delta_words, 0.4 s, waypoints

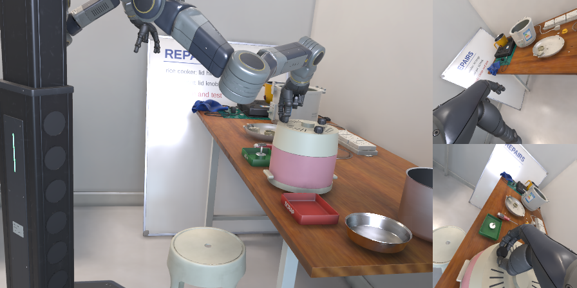R 237 251 1232, 0 100 -1, -1 1 100, 18, tips 15 32 124, 24 65 126, 6 64 125, -10 42 57, -22 41 51. L -265 112 1634, 0 100 0, -55 0 -83, 96, tips 15 12 123, 23 -106 124, 6 -106 125, -10 -40 66, -21 -39 60. Base. Camera 460, 2 28 96, 100 -9 0

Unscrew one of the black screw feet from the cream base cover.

R right 1 ccw 48 close 15t500514495i498490497m500493498r499501499l500501499 L right 0t500500500i500500500m500500500r500501500l500500500 B500500500
